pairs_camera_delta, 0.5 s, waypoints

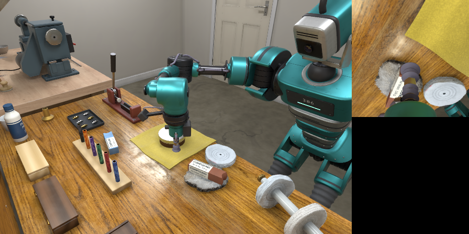R 1 95 704, 2 87 49, -2 -49 87, 40. Camera 508, -2 -87 -50

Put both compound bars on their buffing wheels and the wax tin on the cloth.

position x=-175 y=-53 z=+82 rotation rx=+0.5 ry=-0.5 rz=-0.1
